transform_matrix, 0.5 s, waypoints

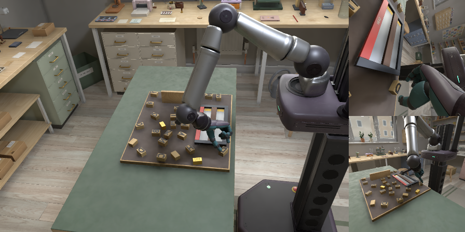R 351 131 71, -43 25 -87, -51 -86 0, 27, tips 15 18 125, 15 76 125, 6 44 75, -10 40 66, -22 39 60. Base. Camera 336 1000 901, 18 -77 -62, -98 -18 -7
matrix: 0.746 -0.507 -0.432 0.351 -0.439 -0.862 0.253 0.131 -0.501 0.001 -0.866 0.071; gripper: 0.027; thumb: 0.015 0.018 0.125; index: 0.015 0.076 0.125; middle: 0.006 0.044 0.075; ring: -0.010 0.040 0.066; little: -0.022 0.039 0.060
base: 0.000 0.000 0.000

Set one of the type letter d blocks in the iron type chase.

matrix: 0.746 -0.509 -0.429 0.351 -0.440 -0.861 0.257 0.131 -0.500 -0.003 -0.866 0.065; thumb: 0.015 0.017 0.125; middle: 0.006 0.044 0.074; little: -0.021 0.039 0.060
